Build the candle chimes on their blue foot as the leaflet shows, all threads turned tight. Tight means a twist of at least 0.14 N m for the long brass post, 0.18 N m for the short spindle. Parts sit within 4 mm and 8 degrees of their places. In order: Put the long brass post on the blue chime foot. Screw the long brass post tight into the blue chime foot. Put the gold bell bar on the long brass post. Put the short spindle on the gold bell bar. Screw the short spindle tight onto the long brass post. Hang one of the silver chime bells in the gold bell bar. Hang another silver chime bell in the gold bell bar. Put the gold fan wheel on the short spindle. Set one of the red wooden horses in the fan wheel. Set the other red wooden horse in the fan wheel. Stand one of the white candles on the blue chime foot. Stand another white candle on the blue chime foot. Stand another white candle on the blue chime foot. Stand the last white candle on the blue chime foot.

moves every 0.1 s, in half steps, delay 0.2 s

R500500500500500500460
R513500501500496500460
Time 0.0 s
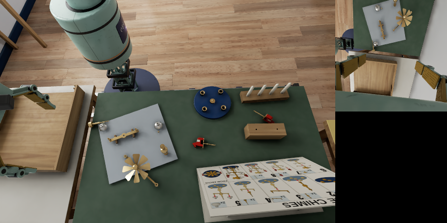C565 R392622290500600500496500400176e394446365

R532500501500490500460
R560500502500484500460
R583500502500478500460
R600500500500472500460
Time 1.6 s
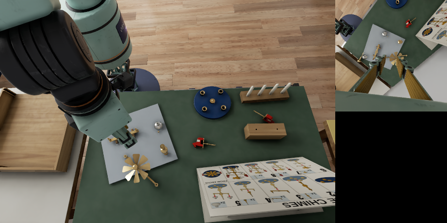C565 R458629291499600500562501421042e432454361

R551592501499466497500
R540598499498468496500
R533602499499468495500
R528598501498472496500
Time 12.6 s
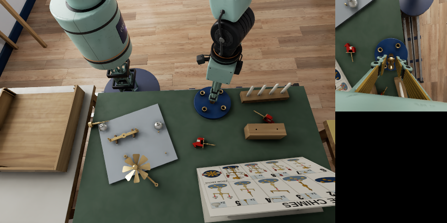C565 R530675349500600500535500594035e496481376

R499502502500488500500
R499502502500486500500
R500502500500488500500
R500500500500484500500
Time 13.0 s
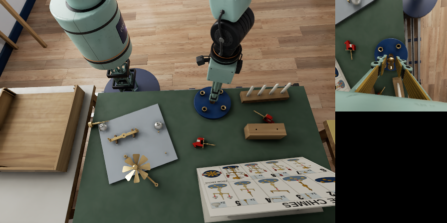C565 R530675349500600500526500597035e496481376

R500500500500458500500
R500500500500432500500
R500500500500422500500
R500500500500422500500
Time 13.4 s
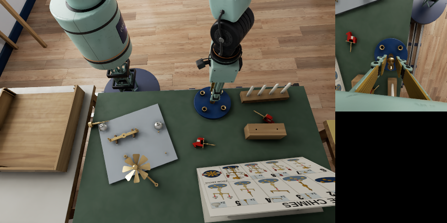C565 R530676349500600500495500600035e496481376

R500500500500422500500
R498500499500420500500
R498500499500420500500
R500500500500420500500
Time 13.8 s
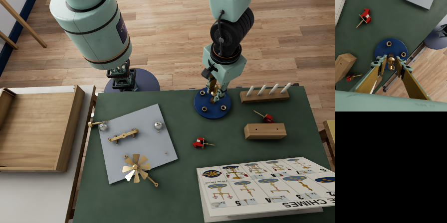C565 R530676349500600500439500579035e496481376

R502500501500420500500
R500500500500422500500
R500500500500422500500
R500500500500420500500
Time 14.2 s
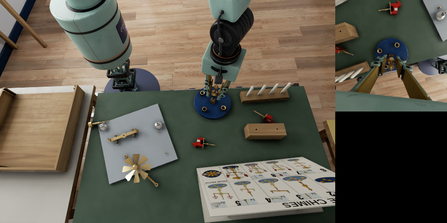C565 R530676349500600500404500530035e496481376

R500500500500420500500
R500500500500422500500
R500500500500420500500
R500500500499420502500
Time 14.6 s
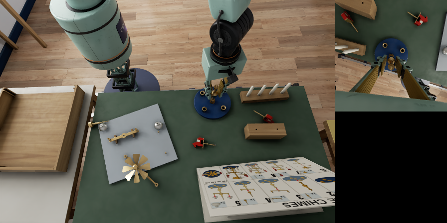C565 R530676349500600500405500470035e496481376

R500500500499420502500
R500500500500422500500
R498500499500422500500
R500500500500420500500
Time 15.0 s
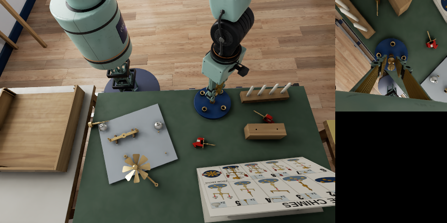C565 R530676349500600500440500420035e496481376

R502500501500420500500
R500500500500422500500
R500500500500422500500
R500500500500420500500
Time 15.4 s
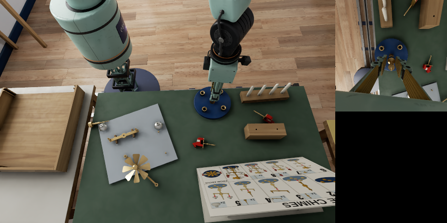C565 R530676349500600500497500400035e496481376

R500500500500420500500
R500500500500422500500
R500500500500422500500
R500500500500420500500
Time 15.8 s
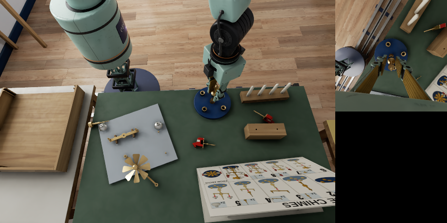C565 R530676349500600500555500416035e496481376

R500500500500420500500
R500500500500422500500
R500500500500422500500
R500500500500420500500
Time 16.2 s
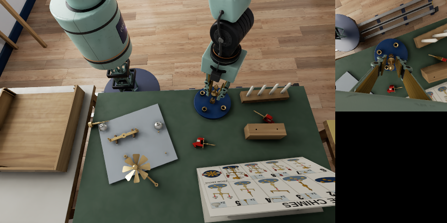C565 R530676349500600500593500463035e496481376

R500500500500420500500
R500500500498422499500
R500500500498422499500
R500500500500422500500
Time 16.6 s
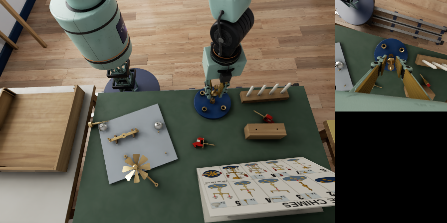C565 R530676349500600500597500523035e496481376

R500500500500444500500
hold
R500500500500496500500
R500500500500500500480
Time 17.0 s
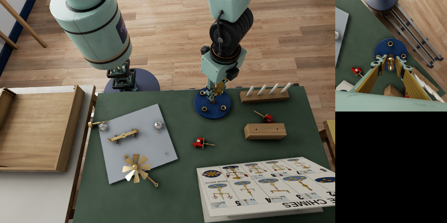C565 R530676349501600500580500559035e496481376

hold
hold
hold
R500500500500502500500
R500500500500526500500
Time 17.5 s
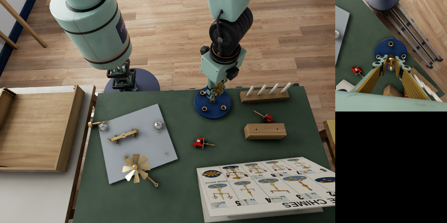C565 R530675349500600500580500560027e496481376

R500500500500556500500
R500500500500574500500
R500500500500578500500
R500500500500578500500
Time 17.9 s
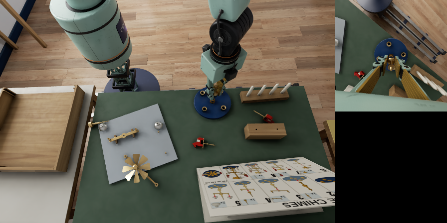C565 R530676349500600499594500535026e496481376

R500500500500578500500
R498500499501580498500
R498500499501580498500
R498500499500578500500
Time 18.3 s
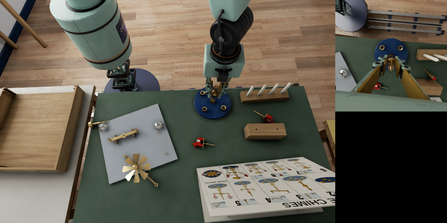C565 R530676349500600499597500475026e496481376

R500500500500578500500
R500500500500578500500
R498500499500578500500
R498500499500580500500
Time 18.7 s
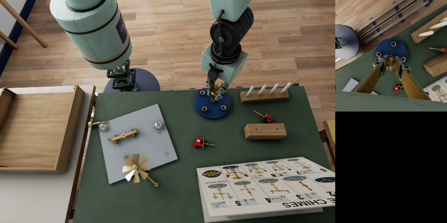C565 R530676349500600499565500424026e496481376

R498500499501580498500
R497500501500578500500
R497500501500578500500
R499500502500580500500
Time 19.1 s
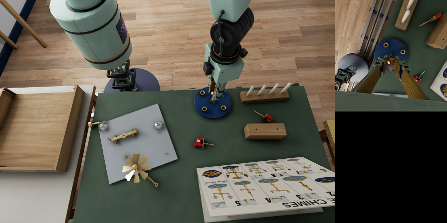C565 R530676349501600500511500401026e496481376

R499500502500580500500
R499500502500578500500
R499500502500578500500
R499500502500578500500
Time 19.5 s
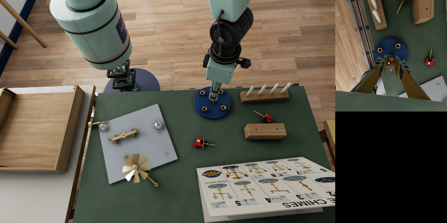C565 R530676349500600499452499412026e496481376

R499500502501578498500
R499500502501580498500
R499500502503578499500
R499500502503578499500
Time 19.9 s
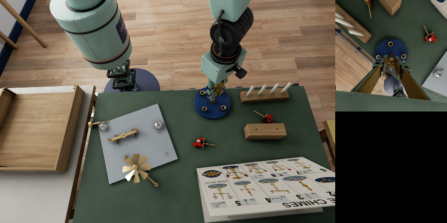C565 R530676349500600499411500455026e496481376

R499500502501580498500
R501500503500578500500
R501500503500578500500
R499500502501578498500
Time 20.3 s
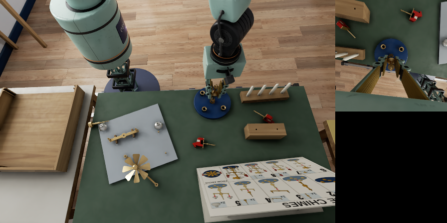C565 R530676349500600499401500514026e496481376

R500500500501578498500
R500500500501578498500
R502500501500580500500
R502500501500578500500
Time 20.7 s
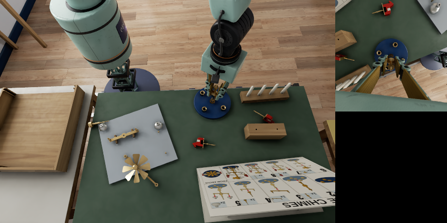C565 R530676349500600500426500568026e496481376

R502500501499578497500
R500500500499580497500
R502500501500578500500
R502500501500578500500
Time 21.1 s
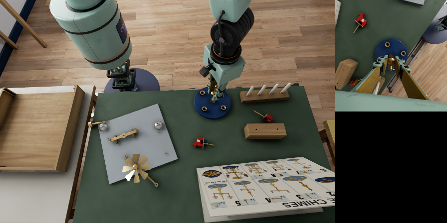C565 R530676349500600500478500598026e496481375

R502500501500574500500
R500500500498548499500
hold
hold
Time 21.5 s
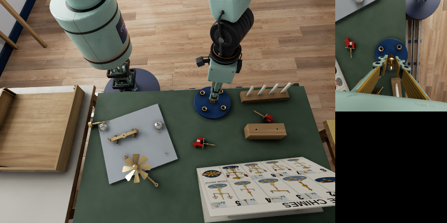C565 R530676349500600500534500594026e496481376

hold
R501500498500500500510
R501500498500500500508
hold
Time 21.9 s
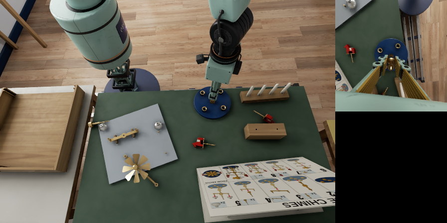C565 R530676349500600500537500593026e496481376

hold
R500500500500484500500
R500500500500452500500
R500500500500430500500
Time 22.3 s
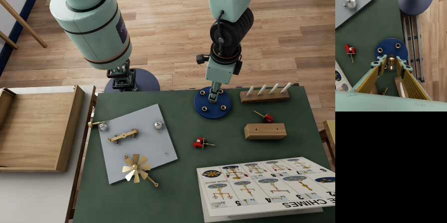C565 R530676349500600500535500594035e496481376

R500500500500422500500
R500500500500420500500
R500500500500422500500
R500500500500422500500
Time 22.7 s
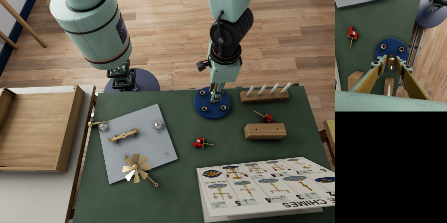C565 R530676349500600500483500599034e496481376

R500500500500422500500
R500500500500422500500
R500500500499422502500
R500500500499422502500
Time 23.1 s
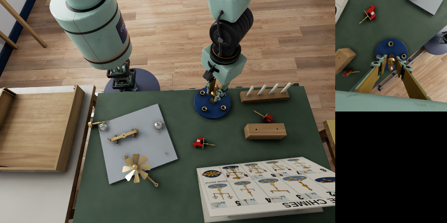C565 R530676349500600500430500572034e496481375

R499500502500422500500
R500500500500420500500
R500500500500420500500
R500500500500422500500
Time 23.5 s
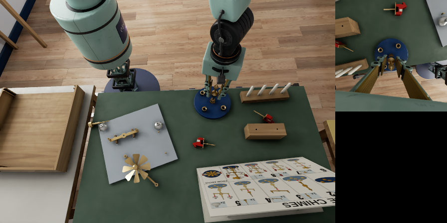C565 R530676349500600500402500519034e496481376

R498500499500422500500
R500500500500422500500
R500500500500422500500
R500500500499422502500
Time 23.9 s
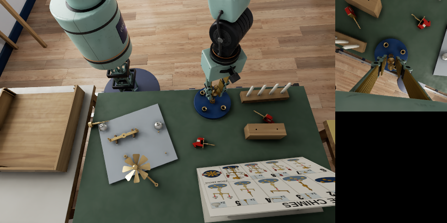C565 R530676349500600500409500460034e496481376

R500500500499422502500
R502500501500422500500
R500500500500422500500
R500500500500422500500
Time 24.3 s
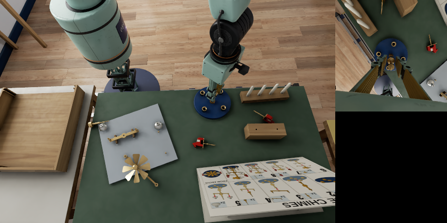C565 R530676349500600500448500415034e496481376

R500500500500422500500
R498500499500422500500
R500500500500422500500
R500500500500422500500
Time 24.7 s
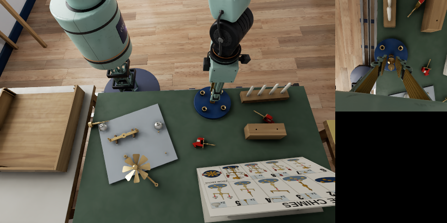C565 R530676349500600500506500400034e496481376

R500500500499422502500
R500500500499422502500
R502500501500420500500
R500500500500420500500
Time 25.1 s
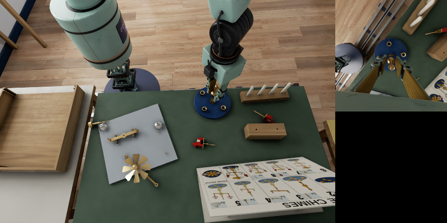C565 R530676349500600500561500421034e496481376

R498500499500422500500
R500500500500422500500
R500500500500422500500
R500500500500422500500
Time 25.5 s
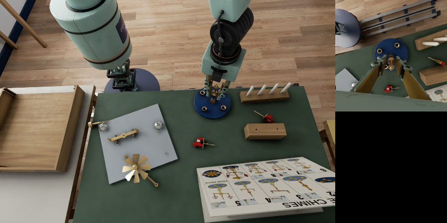C565 R530676349500600500595500470034e496481376

R500500500500422500500
R500500500500422500500
R500500500500422500500
R500500500500442500500
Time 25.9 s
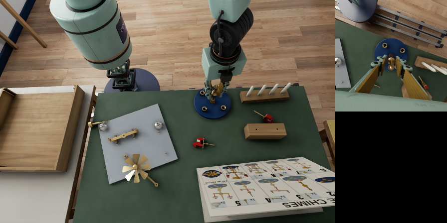C565 R530676349500600500595500530034e496481376

R500500500500476500500
R500500500500496500500
R500500500500500500480
hold
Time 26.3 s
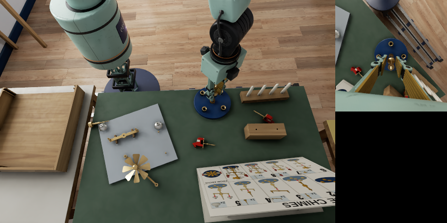C565 R530676349500600500580500560034e496481376

hold
hold
hold
R500500500500522500500
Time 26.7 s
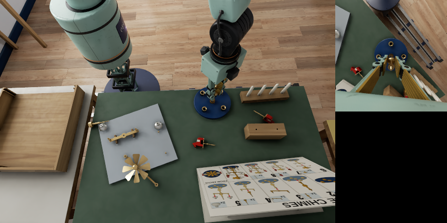C565 R530676349500600500580500560026e496481376

R500500500500554500500
R500500500500574500500
R500500500500578500500
R500500500500578500500
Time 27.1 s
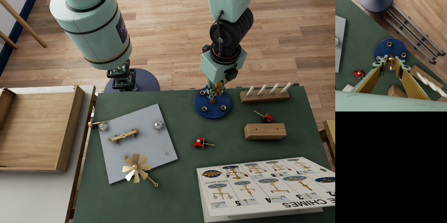C565 R530676349500600500593500537026e496481376

R500500500500578500500
R500500500500578500500
R500500500500580500500
R500500500500580500500
